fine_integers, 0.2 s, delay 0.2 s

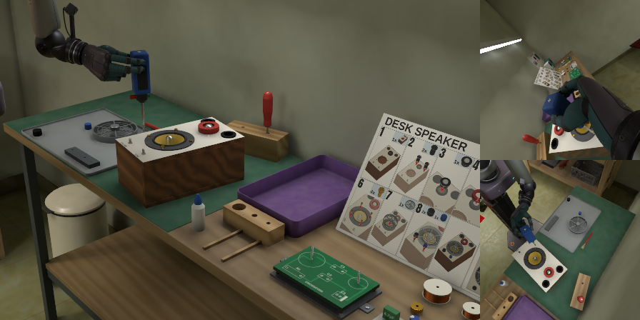R 468 -153 339, 88 -42 -22, -44 -90 -3, 36, tips 13 22 124, 24 72 126, 6 73 126, -9 41 58, -20 39 54. Base. Camera -424 -1495 821, 62 66 -43, 73 -68 1
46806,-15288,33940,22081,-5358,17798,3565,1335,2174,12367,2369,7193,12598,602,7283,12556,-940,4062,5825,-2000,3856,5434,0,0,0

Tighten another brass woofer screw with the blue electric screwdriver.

47182,-16743,33676,22075,-5351,17804,2060,1803,5584,11214,2149,5196,11942,540,5320,11805,-961,4091,5766,-1926,3852,5481,-8,-7,0
